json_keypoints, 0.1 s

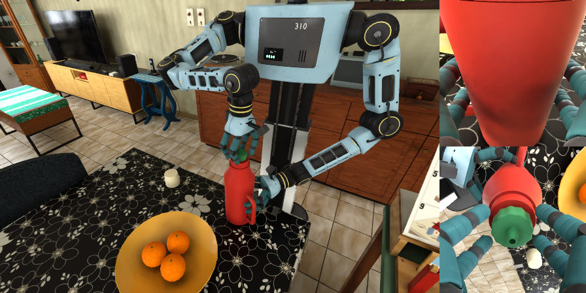R 414 -32 285, 0 0 -100, 94 -34 0, 43, tips 19 -30 131, 19 30 131, -19 30 131, -19 -30 131. L 403 -23 92, 70 -70 -18, -71 -71 0, 89, tips 19 52 131, 19 -53 132, -19 -53 132, -19 52 132. Base. Camera 895 178 677, -71 -41 -57, -47 88 -4
{"right": {"points": [413.5, -31.4, 404.7, 384.1, -21.3, 284.6, 443.6, -42.5, 284.8], "thumb": [18.9, -29.6, 131.0], "index": [18.6, 29.8, 131.1], "middle": [-18.6, 30.3, 130.6], "ring": [-18.6, -30.3, 130.8]}, "left": {"points": [319.7, 60.7, 114.3, 364.7, -61.3, 92.3, 441.7, 15.8, 92.5], "thumb": [18.7, 52.1, 131.3], "index": [18.6, -53.0, 131.8], "middle": [-18.6, -52.7, 132.0], "ring": [-18.6, 52.3, 131.8]}, "base": [0.0, 0.0, 0.000]}

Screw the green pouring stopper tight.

{"right": {"points": [414.4, -32.2, 404.3, 383.9, -42.5, 284.4, 443.8, -22.6, 284.1], "index": [18.6, 29.7, 131.2], "middle": [-18.6, 30.1, 130.6], "ring": [-18.6, -30.6, 130.8]}, "left": {"points": [319.7, 60.9, 114.1, 370.0, -55.8, 92.6, 436.5, 10.7, 92.8], "thumb": [18.6, 19.4, 130.2], "index": [18.6, -4.9, 126.0], "middle": [-18.6, -5.1, 125.9], "ring": [-17.6, 6.3, 125.8]}, "base": [0.1, 0.0, 0.000]}
